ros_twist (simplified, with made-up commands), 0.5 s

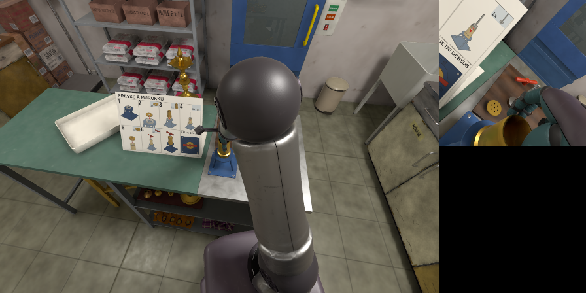R 530 73 175, -1 -1 -100, 100 -9 -1, 56, tips 15 11 125, 24 82 126, 6 82 125, -10 40 66, -21 39 60. Base. Head -6 52. Camera 17 146 809, 61 -7 -79, -10 -99 0

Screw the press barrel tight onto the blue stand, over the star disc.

twist: {linear: {x: -0.001, y: -0.001, z: 0.002}, angular: {x: 0.01, y: -0.01, z: 0.55}}
gripper: {position: 0.056}
thumb: {thumb_x: 0.000, thumb_y: 0.000, thumb_z: 0.000}
index: {index_x: 0.000, index_y: 0.000, index_z: 0.000}
middle: {middle_x: 0.000, middle_y: 0.000, middle_z: 0.000}
ring: {ring_x: 0.000, ring_y: 0.000, ring_z: 0.000}
little: {little_x: 0.000, little_y: 0.000, little_z: 0.000}
cmd_vel: {linear: {x: 0.000, y: 0.000}, angular: {z: 0.000}}
head: {pan: 0.00, tilt: 0.00}
